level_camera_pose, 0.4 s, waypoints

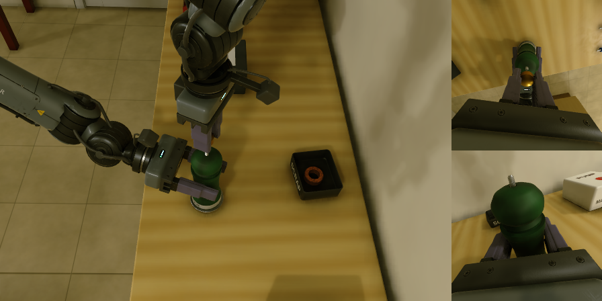R 4 654 403, 95 17 -25, -25 0 -97, 54. L -12 529 408, 0 100 0, -43 0 -90, 24. Base. Camera 1589, 3 81 58, 100 -4 0
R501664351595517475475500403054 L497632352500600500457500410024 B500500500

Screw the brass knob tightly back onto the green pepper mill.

R501664351595517475475500403044 L497639352500600500457500410000
